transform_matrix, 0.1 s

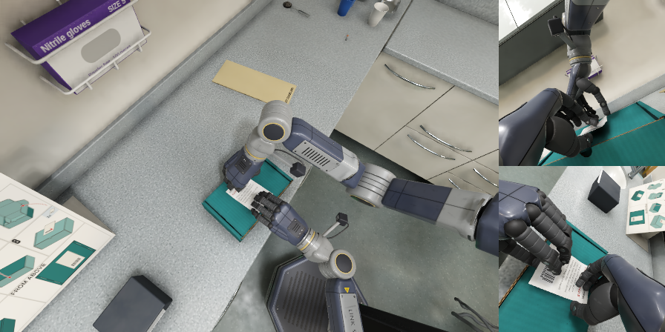R 552 -243 94, -4 -24 -97, 43 87 -23, 25, tips 15 27 125, 21 66 125, 4 67 125, -12 68 122, -27 70 109. L 486 -204 99, 77 -32 -56, -56 8 -82, 19, tips 15 -30 125, 21 -64 125, 4 -64 126, -13 -64 122, -28 -66 109. Base. Camera 499 -27 694, 9 -39 -91, -93 -37 6
right matrix: -0.902 0.431 -0.039 0.552 0.427 0.873 -0.237 -0.243 -0.068 -0.231 -0.971 0.094; gripper: 0.025; thumb: 0.015 0.027 0.125; index: 0.021 0.066 0.125; middle: 0.004 0.067 0.125; ring: -0.012 0.068 0.122; little: -0.027 0.070 0.109
left matrix: -0.305 -0.562 0.769 0.486 -0.946 0.081 -0.315 -0.204 0.115 -0.823 -0.556 0.099; gripper: 0.019; thumb: 0.015 -0.030 0.125; index: 0.021 -0.064 0.125; middle: 0.004 -0.064 0.126; ring: -0.013 -0.064 0.122; little: -0.028 -0.066 0.109
base: 0.000 0.000 0.000

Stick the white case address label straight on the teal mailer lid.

right matrix: -0.902 0.430 -0.044 0.552 0.427 0.871 -0.244 -0.244 -0.066 -0.239 -0.969 0.087; gripper: 0.032; index: 0.021 0.081 0.127
left matrix: -0.304 -0.563 0.768 0.487 -0.946 0.081 -0.315 -0.204 0.115 -0.822 -0.557 0.098; ring: -0.012 -0.064 0.121; little: -0.028 -0.065 0.109
